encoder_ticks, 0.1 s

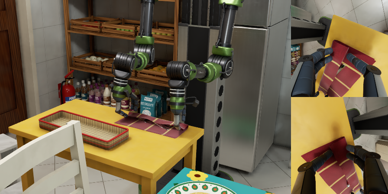R joints -20 9 94 -10 -92 -148, 466 -73 36, -42 7 -91, -88 23 42, 34, tips 0 -27 145, 12 25 146, -12 24 146. L joints -6 5 101 -8 -92 -158, 457 178 37, -41 -10 -91, 86 29 -42, 34, tips 0 26 145, 12 -25 146, -12 -25 146. Torso joints 646. Base. Camera 1774 865 666, -79 -52 -33, -55 84 0
1824,2155,3123,1937,1001,361,34,0,-27,145,12,25,146,-12,24,146,1982,2100,3192,1962,1004,252,34,0,26,145,12,-25,146,-12,-25,146,646,0,0,2048

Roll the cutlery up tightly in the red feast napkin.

1813,2139,3146,1905,1043,376,35,0,-27,145,12,26,146,-12,26,146,1974,2082,3215,1941,1052,264,36,0,27,145,12,-26,146,-12,-26,146,646,0,0,2048
